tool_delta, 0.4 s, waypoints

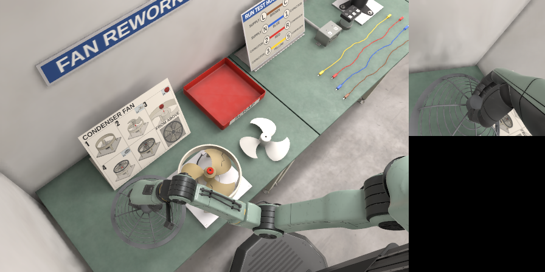R -136 1177 337, 1 100 1, -96 1 26, 34, tips 20 30 148, 27 84 150, 5 83 150, -16 78 145. Base. Camera 1406, 4 89 46, 100 -5 0

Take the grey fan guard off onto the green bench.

R541533572500501489485t503533489i499479494m501488496 B500500500
